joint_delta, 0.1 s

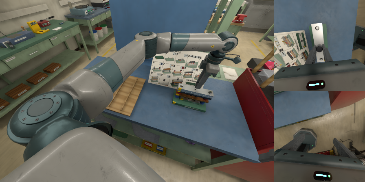R joints 68 54 -50 133 -84 115 -104, 439 -284 233, 0 0 -100, 0 -100 0, 128. L joints 88 18 -85 74 -93 93 -10, 705 76 176, 0 0 -100, -91 -41 0, 26. Torso joints 734. Base. Head 42 48. Camera 115 51 637, 49 45 -75, 67 -74 0

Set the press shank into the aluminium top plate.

L500504500504500500500474 B500500500
